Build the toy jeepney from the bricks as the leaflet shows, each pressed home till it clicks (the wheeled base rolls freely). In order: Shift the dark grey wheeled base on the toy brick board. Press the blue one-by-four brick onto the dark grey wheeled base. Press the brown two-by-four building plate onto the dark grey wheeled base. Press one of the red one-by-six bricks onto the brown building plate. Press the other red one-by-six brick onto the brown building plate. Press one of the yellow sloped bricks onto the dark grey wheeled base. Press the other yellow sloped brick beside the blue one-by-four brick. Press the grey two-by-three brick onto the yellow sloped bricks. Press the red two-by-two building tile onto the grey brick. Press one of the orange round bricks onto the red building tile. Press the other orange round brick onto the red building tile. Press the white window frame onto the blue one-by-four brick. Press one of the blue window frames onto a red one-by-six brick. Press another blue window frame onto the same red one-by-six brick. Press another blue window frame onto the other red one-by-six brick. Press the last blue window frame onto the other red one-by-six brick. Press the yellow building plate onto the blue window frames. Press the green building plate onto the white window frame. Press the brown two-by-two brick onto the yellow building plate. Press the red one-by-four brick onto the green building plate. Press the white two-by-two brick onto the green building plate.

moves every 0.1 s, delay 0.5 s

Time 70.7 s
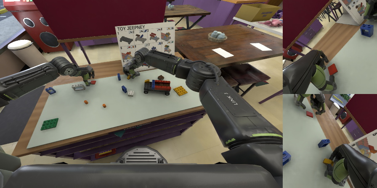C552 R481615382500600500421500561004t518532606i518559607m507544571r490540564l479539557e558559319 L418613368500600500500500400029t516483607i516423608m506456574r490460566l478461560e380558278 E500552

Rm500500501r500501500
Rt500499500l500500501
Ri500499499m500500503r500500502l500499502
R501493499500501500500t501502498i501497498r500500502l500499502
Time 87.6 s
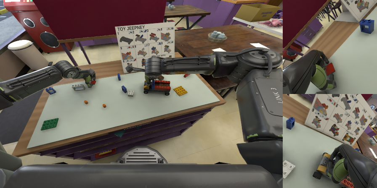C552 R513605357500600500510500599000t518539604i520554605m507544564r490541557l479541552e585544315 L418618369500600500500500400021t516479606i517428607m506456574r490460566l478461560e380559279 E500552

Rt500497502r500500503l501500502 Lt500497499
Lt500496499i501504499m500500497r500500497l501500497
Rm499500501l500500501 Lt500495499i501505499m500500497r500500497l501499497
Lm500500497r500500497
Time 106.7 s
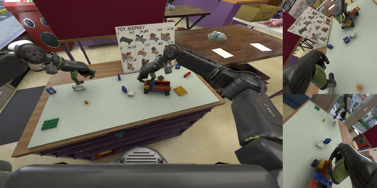C552 R509602356495600500401495509003t518533606i518559608m506545563r490543556l478542551e593564311 L428592347500600500430500429019t516477607i517429608m506456574r490459566l479461560e374553266 E500552

R507482505500503500500t499490499i498513499m500499506r500497503l500499504 L494523473500531500500
R520484515500509500500t499493499i499509499r500498506l501498506 L494522475500528500500
R533490526500516499500i499504500m500500506r500499504l500500504 L495521479500524500500
R543495534500523499500t500499501m500500506r500500503l500500502e516491492 L498518487500516500500
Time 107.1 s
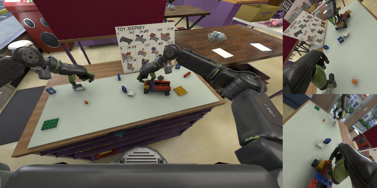C552 R509602356495600500401495509005t518532606i518561608m506545563r490543556l478542551e593564311 L426595341500600500420500440022t516479607i517428608m506456574r490459566l479461560e373553263 E500552

R547498538500527499500r500500502l500500502e516489492 L500514493500508500500
R548500538500530499500r500500502 L500507497
R547499538500532499500r500500502
R547498538500532498500r500500502l500500501
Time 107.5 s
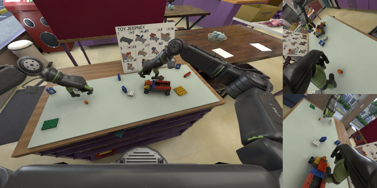C552 R515597361495600500402495519021t517522606i517573607m506543569r490540561l478540555e595562310 L423605330500600500402500479022t516479607i517427608m506456574r490459566l479461560e372556260 E500552

R547499537500532498500r500500502l500500501
R546499538500533499500r500500502
R546499538500532499500
R545500537500529498500l501499501
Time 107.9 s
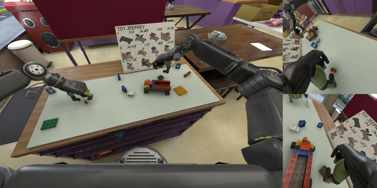C552 R537596380497600501422497563022t517521606i517573607m506543574r490540564l478540558e602557306 L423610328500600500401500490022t516479607i517427608m506456574r490459566l479461560e372557260 E500552

R543502535500526498500e479493512
R534509528500520499500
R524516519500515499500
R512520509500509499500
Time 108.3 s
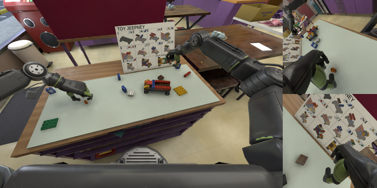C552 R555596395498600500456499590022t517521607i517573607m506543574r490540566l478540559e602555307 L422610328500600500401500490022t516479607i517427608m506456574r490459566l479461560e372557260 E500552

R503517503501504500500
R500510500501502500500
hold
hold
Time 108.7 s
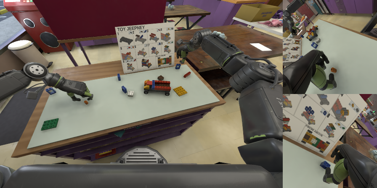C552 R572599409500600500489500599022t517521607i517573607m506543574r490540566l479539559e593554311 L423610328500600500401500489022t516479607i517427608m506456574r490459566l479461560e372557259 E500552

hold
hold
R500499498
hold
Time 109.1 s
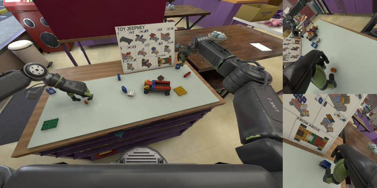C552 R574605411500600500496500600022t517521607i517573607m506543574r490540566l479539559e590557313 L423610328500600500401500489022t516479607i517427608m506456574r490459566l479461560e372557259 E500552

R500499498
hold
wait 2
L501505499t501488500i501512500
L501510499t500498499i500503499l500499499
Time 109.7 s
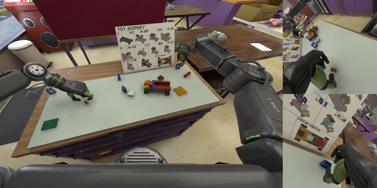C552 R574605411500600500496500600022t517521607i517573607m506543574r490540566l479539559e591557313 L423610328500600500401500489022t516479607i517427608m506456574r490459566l479461560e372557259 E500552

L500510499t500497500i500504500l500499500
L500507499t500498500i500501499
L501504499t500501500i501505499m500500499r500500499l501500500
L501501499t501499500i501504500m500500501r500501500
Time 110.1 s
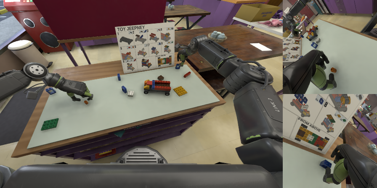C552 R574605411500600500496500600022t517521607i517573607m506543574r490540566l479539559e591557313 L423611328500600500401500489021t516478607i517428608m506456574r490459566l479461560e372557259 E500552

L501500499t501497500i501504501m500500501
Li500503501m500500501r500500501
Lt500496500
Lt500496500
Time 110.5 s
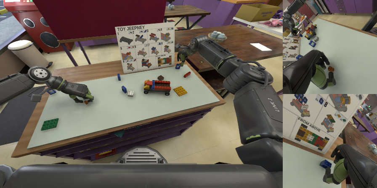C552 R574605411500600500496500600022t517521607i517573607m506543574r490540566l479539559e591557313 L423615328500600500401500489011t517472607i518435607m506456574r490459566l478461560e372558260 E500552

Lt500499499i500503499m500500499r500500499
Lt500497498i501505498m500500497r500500497l500500498
L501497499t500496497i501507497
L502488500500501500500m500500497r500500497l501500497
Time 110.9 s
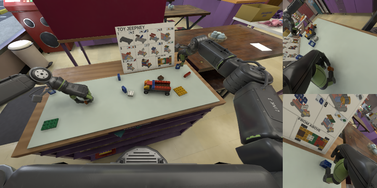C552 R574605411500600500496500600022t517521607i517573607m506543574r490540566l479539559e591557313 L423616328500600500401500489007t518470607i518439608m506456575r490460566l479461559e372558260 E500552

L506480501t501494498i501506497m500500497r500500497
L521479507500501500500m500500497l501500498
L537481513500502500500i501507497m500500497r500500497l500500498
L551483517500503500500m500500497l500500498e516502540
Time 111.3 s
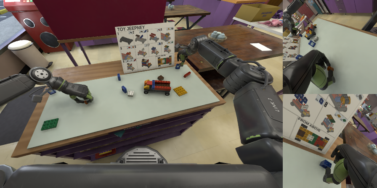C552 R574605411500600500496500600022t517521607i517573607m506543574r490540566l479539559e591557313 L423615328500600500401500490004t517468606i518441608m507456573r490460564l479461558e372558260 E500552

L559486520500504500500e522501547
L562487521500504500500m500500497r500499497l500499498
L562487521500504500500
L562486521501504500500m500500497l500499498
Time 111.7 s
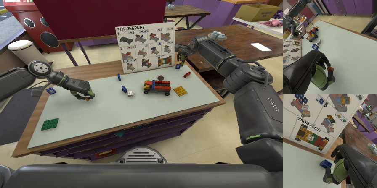C552 R574605411500600500496500600022t517521607i517573607m506543574r490540566l479539559e591557313 L431607331501600500400501492003t518467606i518441608m507456569r490460561l479461555e374558266 E500552

L562487521500504500500e542495545
L562487521500504499500m500499498r500499499l500499499
L561486521501504499500
L558487520501504499500
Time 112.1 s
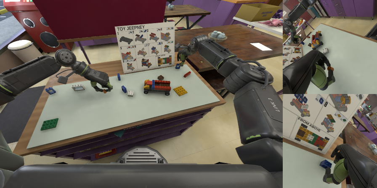C552 R574605411500600500496500600022t517521607i517573607m506543574r490540566l479539559e591556312 L457601341500600499400500498003t518467606i518441608m507456565r490460558l479460553e385559287 E500552

L554489518500503500500r499499499
L546491515500502500500e546491519
L537494512501502499500
L523502508
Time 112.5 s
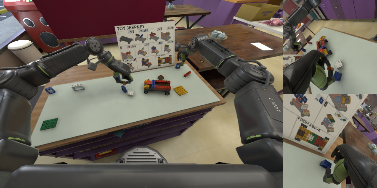C552 R574604411500600500496500600022t517521607i517573607m506543574r490540566l479539559e591556312 L485595351500600498400500504004t518467606i518441608m507455563r490459557l478459551e405556306 E500552

L511508503
L503505501
hold
hold
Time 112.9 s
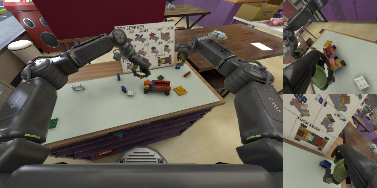C552 R574605411500600500496500600022t517521607i517573607m506543574r490540566l479539559e590557312 L503592357500600498400500508004t518467606i518441608m507455563r490458556l478459551e422554314 E500552

hold
hold
hold
L497499498
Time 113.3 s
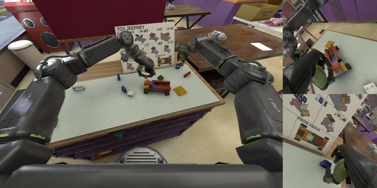C552 R574605411500600500496500600022t517521607i517573607m506543574r490540566l479539559e590556312 L509595359501600498400501509004t518467606i518441608m507455563r490458556l478459551e429555316 E500552

hold
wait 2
L499501499500500499500
L498504499500500498500
L498507499
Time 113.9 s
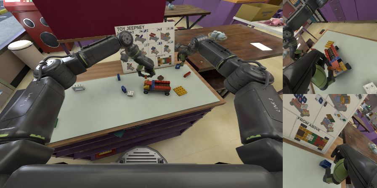C552 R574605411500600500496500600022t517521607i517573607m506543574r490540566l479539559e590556312 L508595359501600499400501509004t518467606i518441608m507455563r490458556l478459551e428555316 E500552

L499509498
L499511498
L499511498
L500507499
L500503499
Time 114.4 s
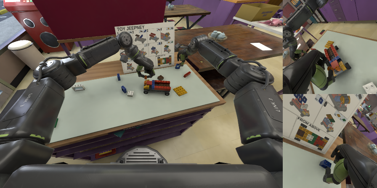C552 R574605411500600500496500600022t517521607i517573607m506543574r490540566l479539559e590556312 L508596359502600498400502509004t518467606i518441608m507455563r490458556l478459551e428556316 E500552

hold
hold
L499500499
hold
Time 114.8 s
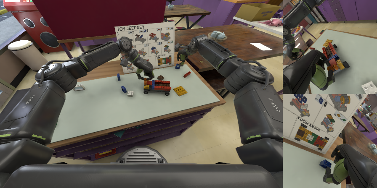C552 R574605411500600500496500600022t517521607i517573607m506543574r490540566l479539559e590556312 L508601359503600498400503509004t518467606i518441608m507455563r490458556l478459551e427559315 E500552

L499498499
L500497499
hold
hold
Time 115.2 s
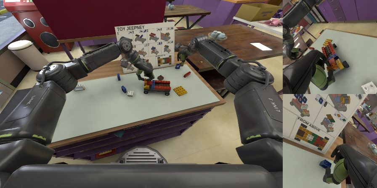C552 R574605411500600500496500600022t517521607i517573607m506543574r490540566l479539559e590556312 L508602359503600498400503509004t518467606i518441608m507455563r490458556l478459551e427560315 E500552

L500500499
L500501499
L499501499t499495498r500499500
hold
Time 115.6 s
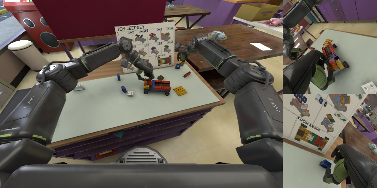C552 R574605411500600500496500600022t517521607i517573607m506543574r490540566l479539559e590556312 L508601359503600498400503509004t518467606i518441608m507455563r490458556l478459551e428559315 E500552

hold
hold
L499501499501500500500
L499503499
L499504499501500500500
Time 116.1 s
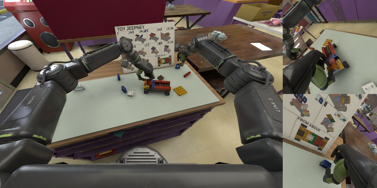C552 R574605411500600500496500600022t517521607i517573607m506543574r490540566l479539559e590556312 L508602359503600498400503509004t518467606i518441608m507455563r490458556l478459551e428560315 E500552

L499504499
hold
hold
L498502498502500500500
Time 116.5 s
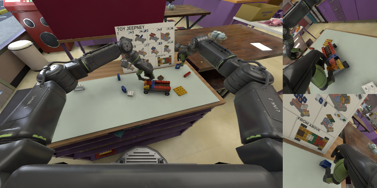C552 R574605411500600500496500600022t517521607i517573607m506543574r490540566l479539559e590556312 L508602359503600499400503509004t517467606i518441608m507455563r490457556l478458551e427560315 E500552

L498502498504500500500
L499502498504500500500
L499503498503500500500
hold
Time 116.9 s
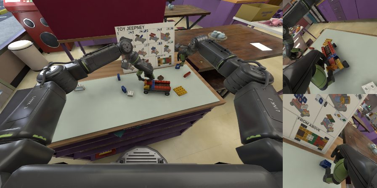C552 R574605411500600500496500600022t517521607i517573607m506543574r490540566l479539559e590557312 L508603359503600500400503509004t517467606i518441608m507455563r490457556l478458551e427560315 E500552

hold
hold
L499501499t501497499i501506497
L499499499t500499499i500502499
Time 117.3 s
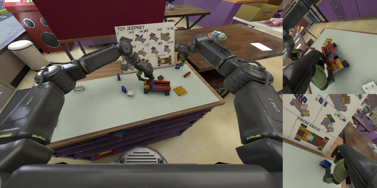C552 R574605411500600500496500600022t517521607i517573607m506543574r490540566l479539559e590557312 L508603359503600505400503509004t517467606i518441608m507455563r490457556l478458551e425560315 E500552

Lt500501500i500499500
L500496499t500503500i500497500
L499488499t499506501i499495500e500490501
L495479499500497499500t499513500i498486499m500501505r500501502l500501501e495487500
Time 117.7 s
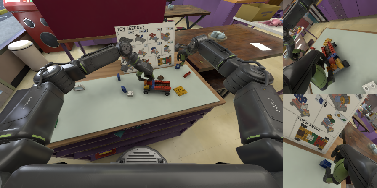C552 R574605411500600500496500600022t517521607i517573607m506543574r490540566l479539559e590557312 L508603359503600506400503509004t517467606i518441608m507455563r490457556l478458551e425560315 E500552

L479478498500491500500t499509500i498489500m500501506r500502506l501502506
L461483496500486500500i499493500m500499507r500501504
L447491496499480500500m500500506l500501503
L439497496499475500500t501500500m500500505r500500502l500500502e448493472
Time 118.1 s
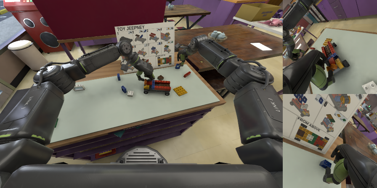C552 R574605411500600500496500600022t517521607i517573607m506543574r490540566l479539559e590556312 L508601359503600505400503509008t517470606i518438608m507455563r490457556l478458551e425558315 E500552

L437499496499472500500m500501504l500500502
L439499496498470500500
R500499499 L440499497498469501500r500500502l501500502
L440499497499469501500r500500502
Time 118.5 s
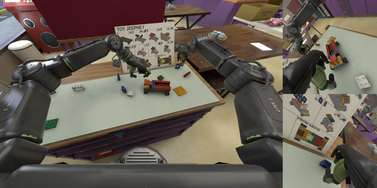C552 R574605411500600500496500600022t517521607i517573607m506543574r490540566l479539559e590556312 L493594358502600506401503488023t516479606i516427608m507456570r490459561l479461557e410555309 E500552

L441499496499468500500r500500502
L441499496498468500500e475496464
L441499496498468500500r500501501e479496466
L441499497499468500500e483497468
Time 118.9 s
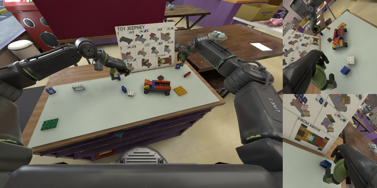C552 R574605411500600500496500600022t517521607i517573607m506543574r490540566l479539559e591557312 L466594356500600504416502446022t517479606i516427608m507457574r490459563l478461559e389552293 E500552

L440499497499469500500e486499471
L439499497499471499500e489499472
L441501496499474499500
L446505496500476500500
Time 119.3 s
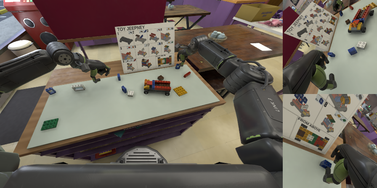C552 R574605411500600500496500600022t517521607i517573607m506543574r490540566l479539559e591557312 L440594355499600502452501413022t517479606i516427608m507457574r490459565l479461560e378551276 E500552

L462514498500481501500
L478523498499487500500
L491524499500492500500
L498518499500496501500
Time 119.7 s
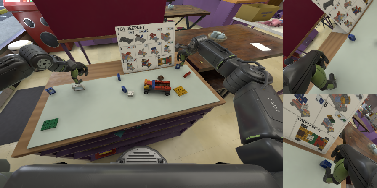C552 R574605411500600500496500600022t517521607i517573607m506543574r490540566l479539559e591557313 L416594353500600500489500401022t517479606i516427608m507457574r490460566l479461560e373550266 E500552

L502509499
L502502499
hold
hold
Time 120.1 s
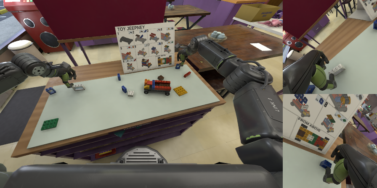C552 R574605411500600500496500600022t517521607i517573607m506543574r490540566l479539559e591557313 L401603353501600500516500401022t517479606i516427608m507457574r490460566l479461560e371552259 E500552

hold
hold
L501498500
L502498500
hold
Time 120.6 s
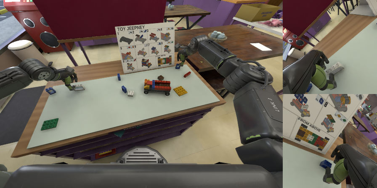C552 R574605411500600500496500600022t517521607i517573607m506543574r490540566l479539559e591557313 L401606352500600500517500401022t517479606i516427608m507457574r490460566l479461560e372553259 E500552

hold
L501498499
hold
L501501500t501488500i502512500
L502507501t500497500i500502499
L502511501t500496499i501504498m500500498r500500498l500500498
L501510500t500495500i500505500m499500500r500500501l500501500
L501506499t500493500i500504501r500500501
L501503499t500498500i500504501m500500501l500500501
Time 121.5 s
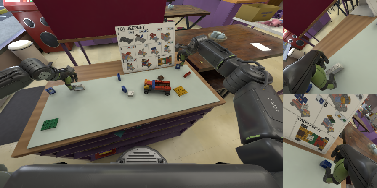C552 R574605411500600500496500600022t517521607i517573607m506543574r490540566l479539559e591557313 L401606353500600500517500401022t517479606i517428608m507457574r490460566l479461560e372553260 E500552

Lt500499500i500503500
hold
Lt500498500
Lt501500499i501503499
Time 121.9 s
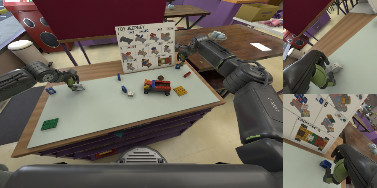C552 R574605411500600500496500600022t517521607i517573607m506543574r490540566l479539559e591557313 L402610353500600500517500401010t517471606i518435607m506457573r490460565l479461559e372554261 E500552

Lt501497498i501505498m500500498r500500498l501500498
Lt501495497i501507497m500500497r500500497
Lt500495498i500505498m500500497l501500497
L500493499i501504498m500500497r500500497
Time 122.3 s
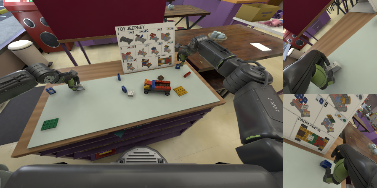C552 R574605411500600500496500600022t517521607i517573607m506543574r490540566l479539559e591557313 L402611353500600500517500401006t517468607i518438608m506457574r490460566l478461560e372554261 E500552

L500483499501501500500t500494498i501506498m500500497r500500497l501500497
L504470499501505500500m500500497r500500497
L509459500500510500500m500500497r500500497l500500498
L523461500500515500500m500500497r500500497l500500498
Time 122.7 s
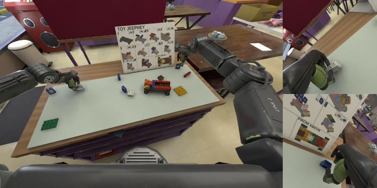C552 R574605411500600500496500600022t517521607i517573607m506543574r490540566l479539559e591557313 L402611353500600500517500401003t518467605i518441607m506457572r490460564l479461558e372554261 E500552

Re499500500 L544472500500520500500e505492516
L559484500500523500500m500500497r500499498l500499498
L564491500501525500500
L565495499501527499500
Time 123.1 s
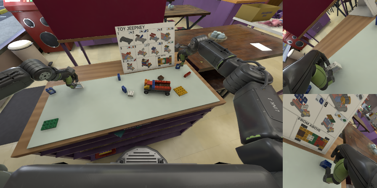C552 R574605411500600500496500600022t517521607i517573607m506543574r490540566l479539559e591557313 L402604353500600501514501401003t517467606i518441608m507457568r490460561l479461555e372553260 E500552

L564496499500528499500m500499499r500499499l500499499
Re499501500 L563496500500528499500e520497535
L563495500501529499500e523495536
L562495500501529499500r499499499l500499499
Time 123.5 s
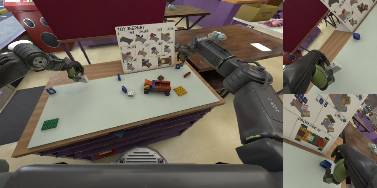C552 R574605411500600500496500600022t517521607i517573607m506543574r490540566l479539559e591557313 L419592354500600501486501401003t517466606i518441608m507456565r490460558l479461553e374550266 E500552

L562495500500529499500
L562495500500529499500
L563496500501529499500
Re498500502 L563496499501528499500e547502536
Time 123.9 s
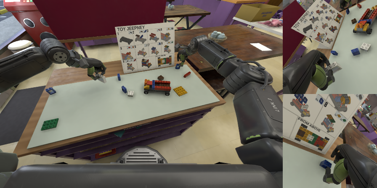C552 R574605411500600500496500600022t517521607i517573607m506543574r490540566l479539559e591557313 L447591354501600501446501416003t517466606i518441608m507456563r490459557l478459551e380550280 E500552

L563495499501526499500
L562495500501524499500
L559496500501521500500
L550501499501518500500
